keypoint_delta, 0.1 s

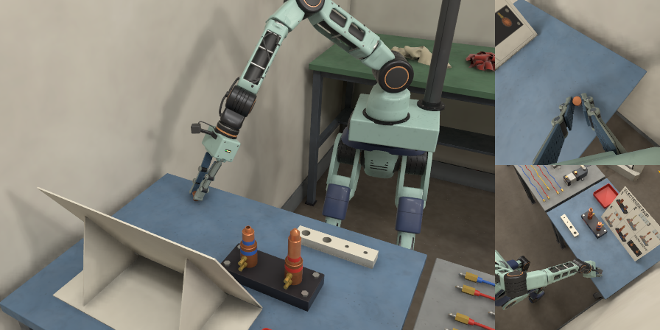R -157 745 1075, -45 86 -23, -45 0 89, 19. Camera 772, -1 53 85, 100 3 0

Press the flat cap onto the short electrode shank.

R500500500492500517508500483
